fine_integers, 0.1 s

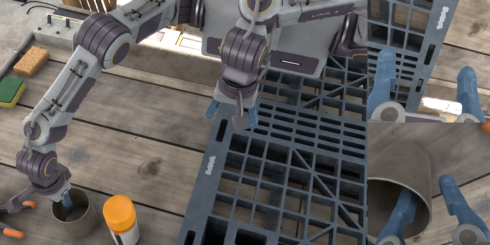R 488 -373 87, 0 0 -100, -26 -97 0, 24. L 311 -25 321, 0 0 -100, 0 -100 0, 72. Base. Camera 770 9 926, -56 -16 -81, -28 96 0
48779,-37302,8732,-31113,4076,21,2400,31053,-2500,32095,-31416,-1,1,7200,0,0,0

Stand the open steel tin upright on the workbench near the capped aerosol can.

48780,-37302,9132,-31114,4075,29,3000,31052,-2496,32097,-31415,-1,0,7200,-6,4,0
